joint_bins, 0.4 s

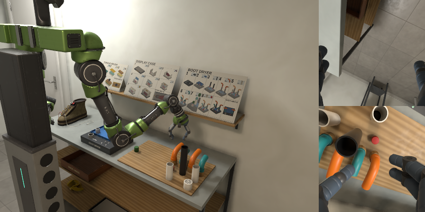R joints 28 14 109 -19 -91 -150, 497 -474 1050, -1 6 -100, -46 89 6, 51, tips 0 -35 145, 12 34 146, -12 34 146. L joints 48 -20 122 -28 -111 -35, 230 477 927, 21 38 -90, -94 -18 -29, 126, tips 0 75 145, 12 -74 147, -12 -74 147. Torso joints 737. Base. Camera -609 -1021 1700, 80 50 -35, 54 -84 4

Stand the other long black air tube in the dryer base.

136 135 111 120 134 138 106 128 128 128 128 128 128 128 128 128 128 128 128 128 128 128 255 128 128 128 128 128 128 128 128 128 128 128 128 128
